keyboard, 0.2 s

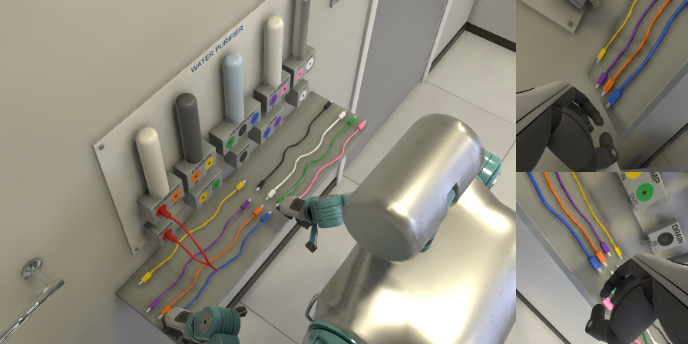R 105 1341 806, 15 97 21, -81 0 59, 5, tips 18 32 106, 18 61 107, 7 43 74. L -182 1347 480, -16 97 -21, 80 0 -60, 5, tips 18 -32 107, 18 -62 108, 7 -43 74. Base. Camera 2273, 0 81 58, 100 0 0

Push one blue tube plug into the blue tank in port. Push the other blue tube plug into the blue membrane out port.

L> a1
